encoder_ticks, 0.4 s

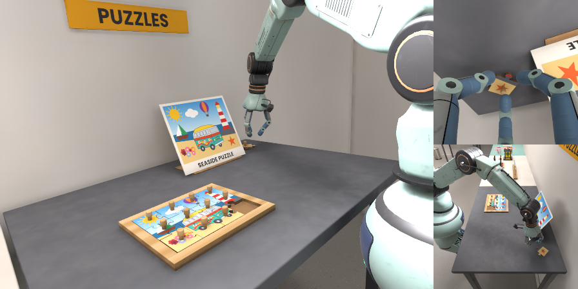R joints 43 48 71 12 47 -76, 483 -446 79, 18 -7 -98, 89 43 13, 34, tips 0 -25 147, 22 13 146, -22 12 146. Torso joints 287. Base. Camera 52 515 292, 51 -83 -23, -86 -51 -8
2542,2593,2855,2189,2578,1188,34,0,-25,147,22,13,146,-22,12,146,287,0,0,2048

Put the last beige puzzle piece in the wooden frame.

2539,2752,2560,2177,2706,1192,34,0,-25,147,22,13,146,-22,12,146,287,0,0,2048
